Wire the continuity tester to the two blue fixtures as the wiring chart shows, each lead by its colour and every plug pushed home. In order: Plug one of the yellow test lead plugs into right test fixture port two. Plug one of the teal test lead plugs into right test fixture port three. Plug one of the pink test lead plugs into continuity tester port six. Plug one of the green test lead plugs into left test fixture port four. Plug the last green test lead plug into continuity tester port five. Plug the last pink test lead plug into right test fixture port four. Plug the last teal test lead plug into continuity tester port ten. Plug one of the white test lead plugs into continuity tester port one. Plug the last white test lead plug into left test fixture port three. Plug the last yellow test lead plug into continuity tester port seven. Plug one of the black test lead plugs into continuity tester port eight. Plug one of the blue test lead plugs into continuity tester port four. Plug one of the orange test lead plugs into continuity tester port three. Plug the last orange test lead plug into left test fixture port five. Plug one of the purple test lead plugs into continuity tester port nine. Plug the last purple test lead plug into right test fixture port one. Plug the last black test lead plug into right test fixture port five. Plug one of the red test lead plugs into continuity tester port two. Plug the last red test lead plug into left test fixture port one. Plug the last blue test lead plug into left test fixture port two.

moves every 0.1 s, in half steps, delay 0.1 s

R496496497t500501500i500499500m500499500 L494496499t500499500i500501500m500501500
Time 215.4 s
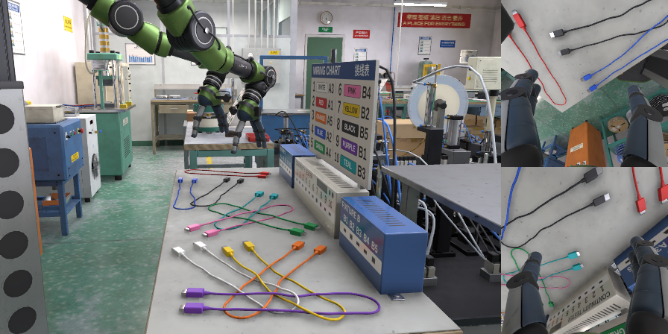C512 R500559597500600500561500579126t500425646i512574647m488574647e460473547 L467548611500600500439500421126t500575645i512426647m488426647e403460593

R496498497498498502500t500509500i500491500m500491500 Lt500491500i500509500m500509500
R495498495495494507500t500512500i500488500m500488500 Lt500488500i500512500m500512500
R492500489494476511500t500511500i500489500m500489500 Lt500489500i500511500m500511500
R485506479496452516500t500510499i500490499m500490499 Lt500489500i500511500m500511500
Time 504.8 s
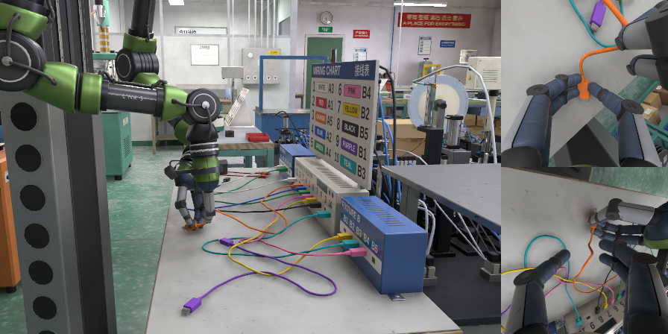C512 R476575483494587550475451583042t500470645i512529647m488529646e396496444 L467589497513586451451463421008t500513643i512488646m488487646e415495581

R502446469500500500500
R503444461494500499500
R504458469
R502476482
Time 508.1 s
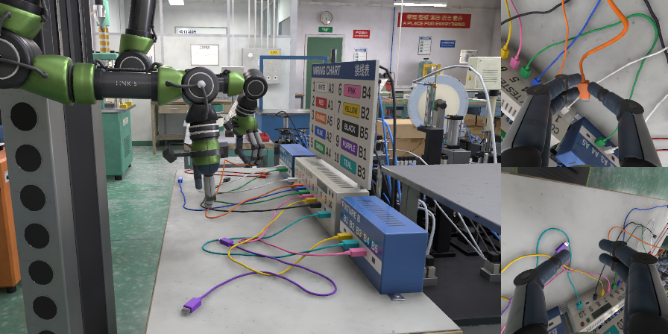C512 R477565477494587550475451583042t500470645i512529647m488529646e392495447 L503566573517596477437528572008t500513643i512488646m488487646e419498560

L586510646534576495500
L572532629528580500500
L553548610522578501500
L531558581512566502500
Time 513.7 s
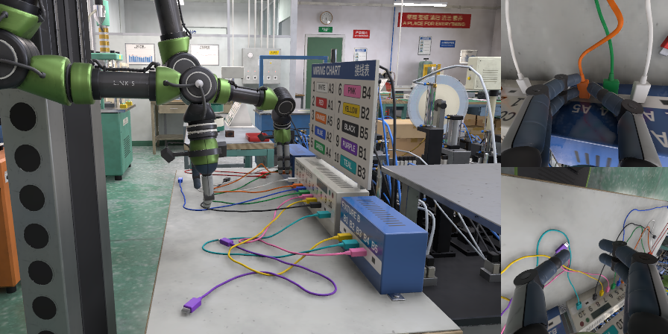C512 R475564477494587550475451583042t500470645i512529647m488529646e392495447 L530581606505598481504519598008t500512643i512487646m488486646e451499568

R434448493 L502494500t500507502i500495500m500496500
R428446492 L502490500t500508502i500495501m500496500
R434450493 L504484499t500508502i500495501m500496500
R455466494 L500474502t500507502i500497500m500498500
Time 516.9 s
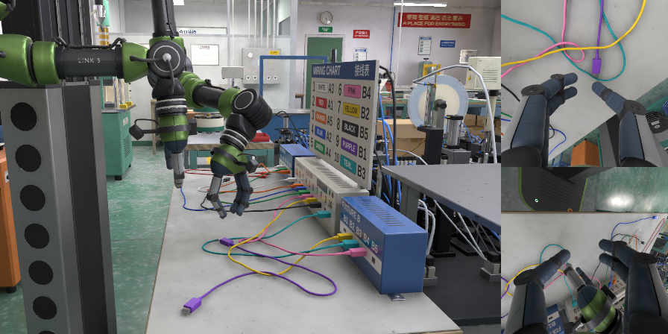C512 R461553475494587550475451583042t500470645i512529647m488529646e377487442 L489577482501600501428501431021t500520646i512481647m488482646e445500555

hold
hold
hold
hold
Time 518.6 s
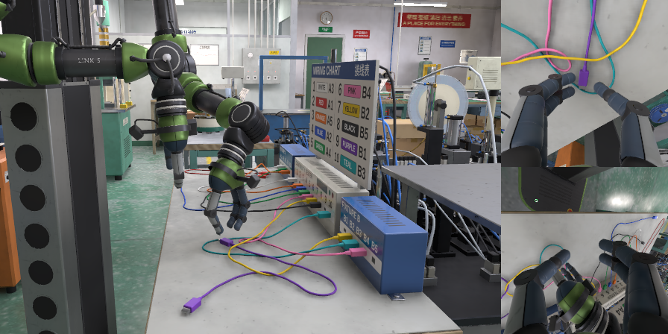C512 R461553475494587550475451583042t500470645i512529647m488529646e377487442 L488584476500600500432500426027t500523646i512478647m488478646e448499551

L498540500
L498532500
hold
L498508502
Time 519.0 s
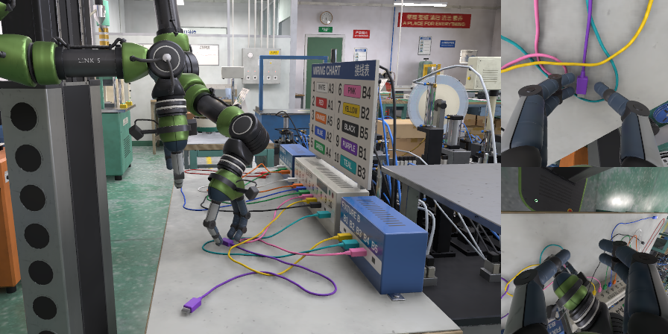C512 R461553475494587550475451583042t500470645i512529647m488529646e377487442 L488591476500600500430500429028t500523646i512478647m488478646e450498548

L503502508
L507500509
L507500509
hold
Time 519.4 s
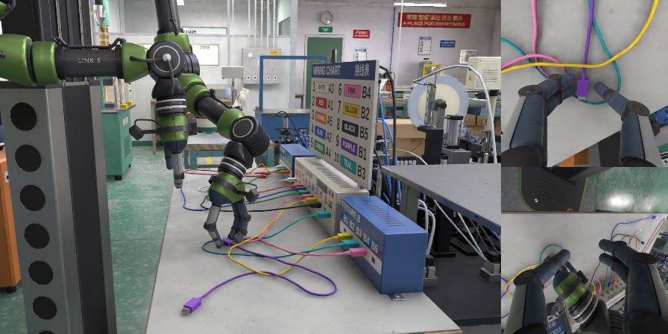C512 R461553475494587550475451583042t500470645i512529647m488529646e377487442 L488591476500600500430500429028t500523646i512478647m488478646e450498548

L498502502
hold
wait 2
L496502501t500495500i500505500m500505500
L494500501502502500500
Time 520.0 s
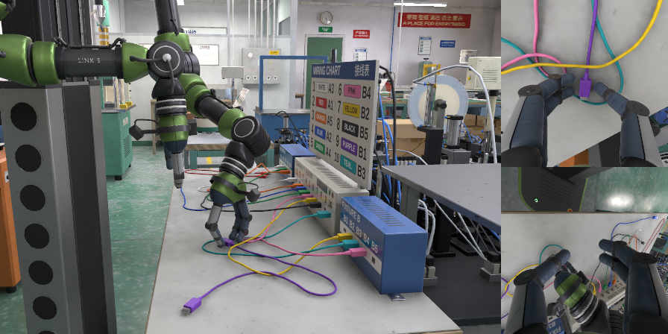C512 R461553475494587550475451583042t500470645i512529647m488529646e377487442 L489591477500600499430499429027t500523646i512478647m488478646e450498549

Lt500495500i500505500
Lt500495500i500505500m500505500
Lt500495500i500505500m500505500
L498502502t500495500i500505500m500505500
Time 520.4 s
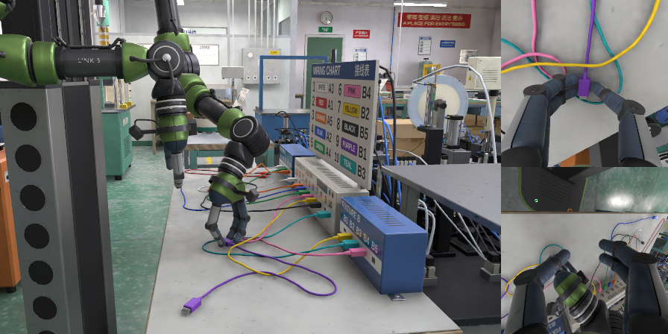C512 R461553475494587550475451583042t500470645i512529647m488529646e377487442 L488591477500600500429500429016t500517646i512484647m488484647e450498548

Lt500495498i500504499m500503499
Lt500484492i500512495m500512495
Lt500474485i500520490m500520490
Lt500472484i500523489m500523489
Li500523489
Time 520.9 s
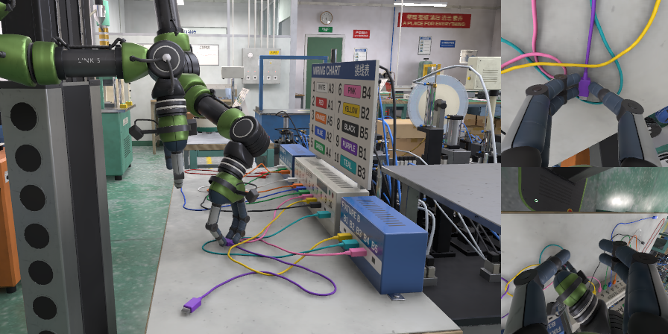C512 R461553475494587550475451583042t500470645i512529647m488529646e377487442 L488591477500600500429500429011t500514644i512486646m488486646e450498548

Lt500474486m500523489
L500500500
L505500495
L512498486
L521498479
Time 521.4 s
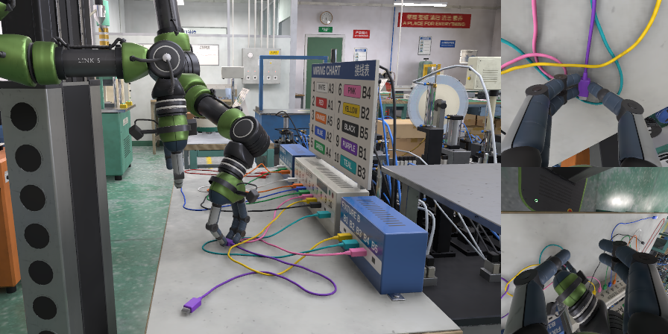C512 R461553475494587550475451583042t500470645i512529647m488529646e377487442 L489591476500600500429500429010t500513644i512486646m488486646e450498548

L528498472
L528494472
L527488474
L516470484
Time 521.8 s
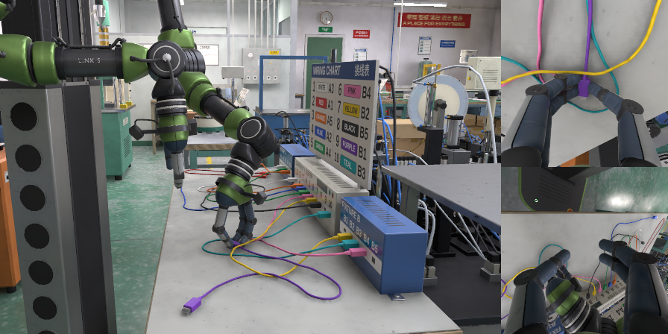C512 R461553475494587550475451583042t500470645i512529647m488529646e377487442 L493591472500600500429500429010t500513644i512486646m488486646e454497544

L509450491
L502432498
L497422505
L487432522
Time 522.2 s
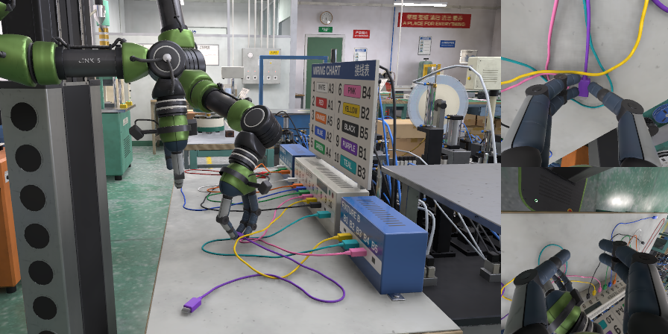C512 R461553475494587550475450583042t500470645i512529647m488529646e377487442 L495583470500600500429500429010t500513644i512486646m488486646e454497543

L474452548500504500500
L468466577498520498500
L467474597497540494500
L479480600496562488500
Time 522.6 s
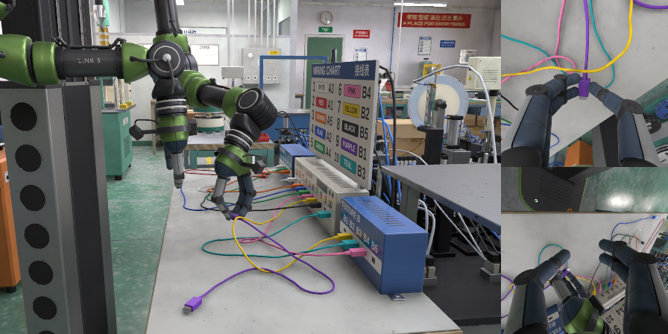C512 R461553475494587550475450583042t500470645i512529647m488529646e377487442 L491575478501600499426500433010t500513644i512486646m488486646e448499551

L492486590498580484500
L508488576497590480500
L519486564499596478500
L528484555501598476500
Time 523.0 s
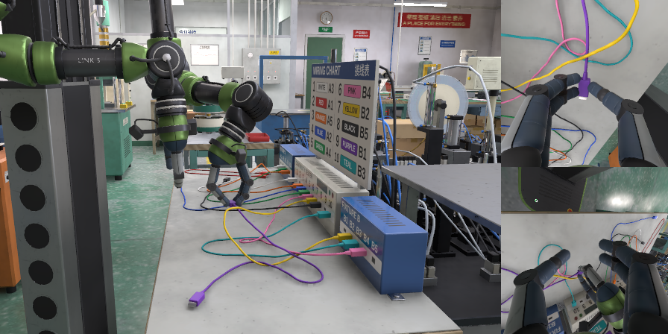C512 R461553475494587550475451583042t500470645i512529647m488529646e377487442 L490573492509599495405507470010t500513644i512486646m488486646e442500559

L533482548500598474500
L537484537498596472500
L540484527498596472500
L547484520500596472500
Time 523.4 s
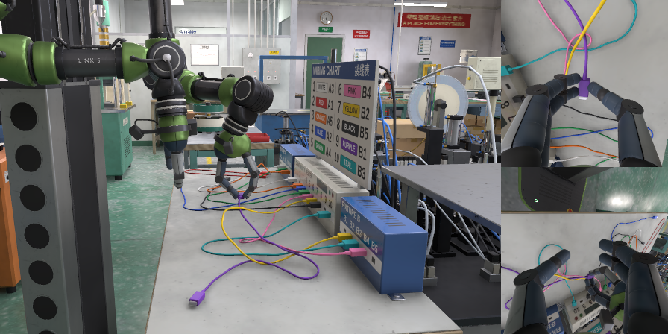C512 R461553475494587550475451583042t500470645i512529647m488529646e377487442 L496570499519597486405522522010t500513644i512486646m488486646e440500561

L554482515502596473500
L569480515511596476500
L581478517520594481500
L595484519531592490500
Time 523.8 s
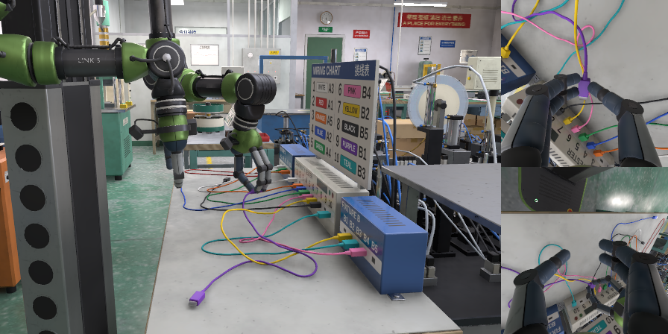C512 R461553475494587550475451583042t500470645i512529647m488529646e377487442 L506567501523594476433533566010t500513644i512486646m488486646e440500560

L605498518538588499500
L606524510538580513500
L597548501533568522500
L580556493525546523500
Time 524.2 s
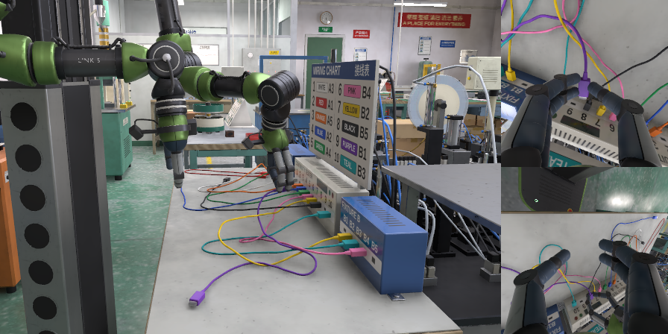C512 R461553475494587550475451583042t500470645i512529647m488529646e377487442 L524570504510599487476515596010t500513644i512486646m488486646e456497548

L561552490514528516500
L539534493
R496498503
hold
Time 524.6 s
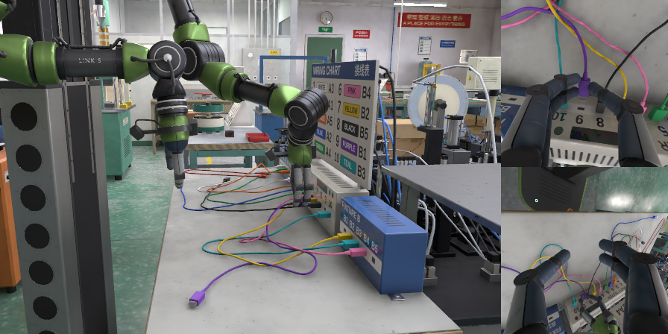C512 R461553475494587550475451583042t500470645i512529647m488529646e377487442 L532577502501600492487508599010t500513644i512486646m488486646e467493540

hold
hold
hold
L500500500
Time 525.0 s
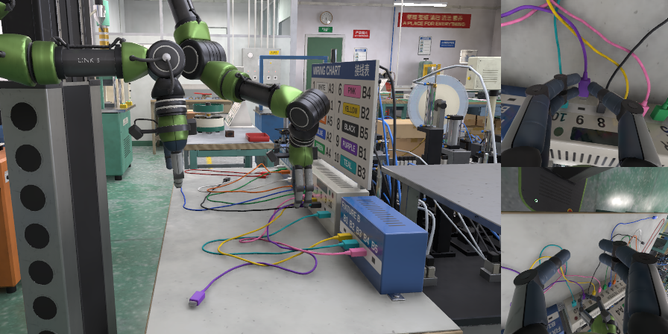C512 R461553475494587550475451583042t500470645i512529647m488529646e376487441 L532577502502600492487508599010t500513644i512486646m488486646e468492539

L508506501
L517512504500502500500
L525516505500504502500
L529516506
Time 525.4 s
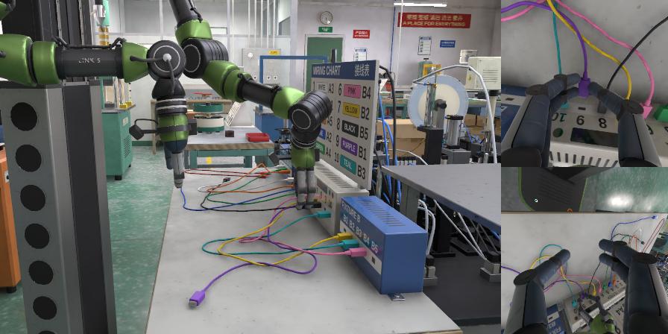C512 R461553475494587550475450583042t500470645i512529647m488529646e376487442 L534578502501600492487508599010t500513644i512486646m488486646e470491538

L527512506500504500500
L525508505
L521504505
L519500504
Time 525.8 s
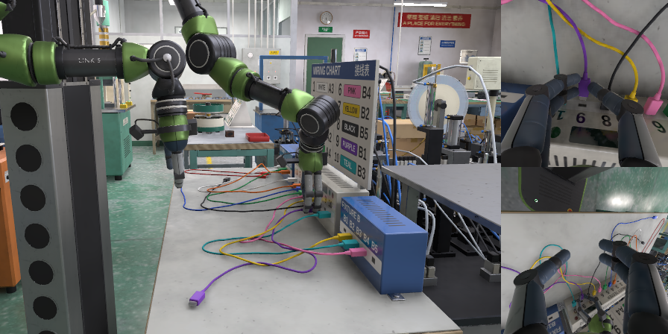C512 R461553475494587550475451583042t500470645i512529647m488529646e376487442 L538580503501600492489508599010t500513644i512486646m488486646e475489536

L517500504
L517498504
L519498504
L519498504
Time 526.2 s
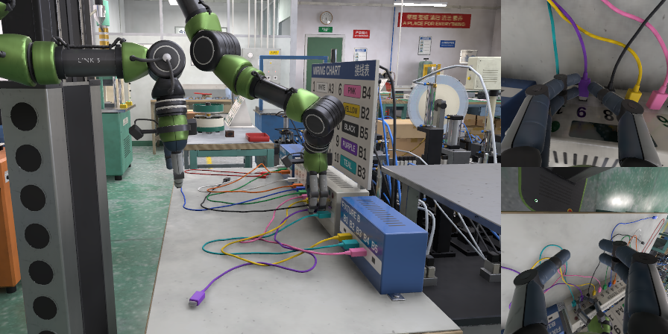C512 R461553475494587550475451583042t500470645i512529647m488529646e376487441 L541581503501600492489508599010t500513644i512486646m488486646e478487535

L519498504500500500500
L519498504
hold
L516500502500502498500
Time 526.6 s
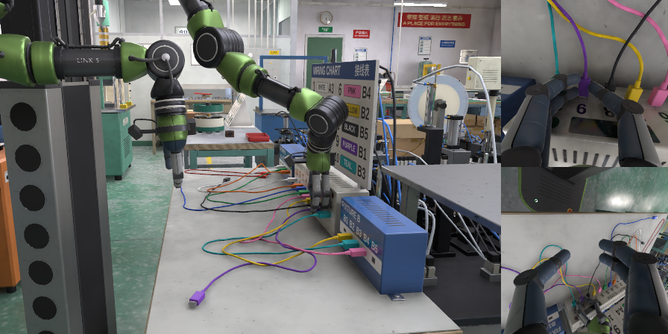C512 R461552475494587550475451583042t500470645i512529647m488529646e376487442 L542580504500600493489507599010t500513644i512486646m488486646e481485534

L518500502
L519498504500502498500
L516498502
L516498502500502498500
